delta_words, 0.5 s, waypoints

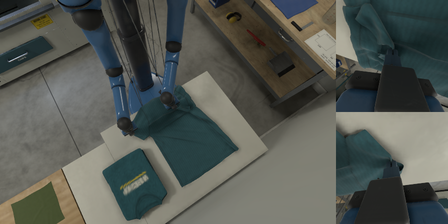R -240 1214 244, 0 100 0, -85 1 -52, 2. L 45 1205 426, 24 96 14, -82 28 -50, 3. Base. Camera 1243, 0 95 30, 100 0 0

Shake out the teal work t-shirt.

R right 0 close 2 L up 1 tipaway 0 open 33 B500500500
